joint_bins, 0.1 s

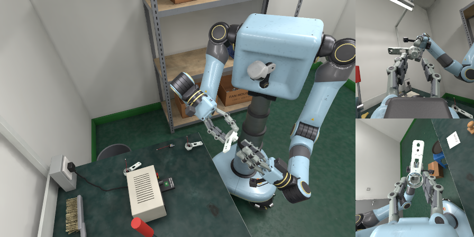R joints 41 -3 111 60 -105 -153, 513 -31 419, 26 86 -44, 40 -51 -76, 39. L joints 28 -4 77 119 -83 -96, 517 21 382, -2 -83 55, -96 -14 -24, 36. Torso joints 460. Camera 967 66 942, -60 -38 -70, -47 88 -8

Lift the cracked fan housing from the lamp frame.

128 128 128 128 128 128 71 128 124 131 126 131 129 89 128
